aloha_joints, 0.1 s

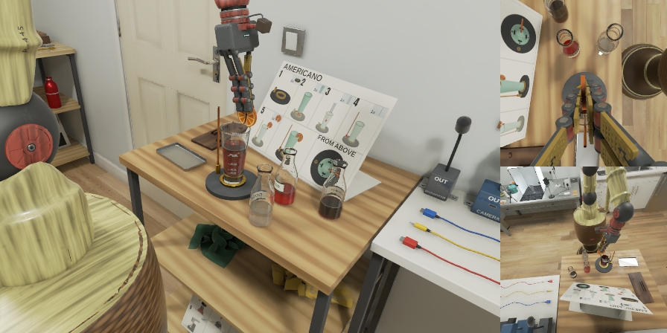R joints -9 8 17 104 -17 55 -69, 538 11 247, -1 -24 -97, -100 3 0, 5. Torso joints 258. Base. Camera -89 -466 535, 70 51 -50, 61 -79 6
[-0.149, 0.137, 0.297, 1.815, -0.292, 0.953, -1.210, 0.04, 0.258, 0.000, 0.000, 0.000]

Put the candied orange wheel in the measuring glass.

[-0.147, 0.139, 0.299, 1.815, -0.293, 0.950, -1.211, 0.00, 0.258, 0.000, 0.000, 0.000]
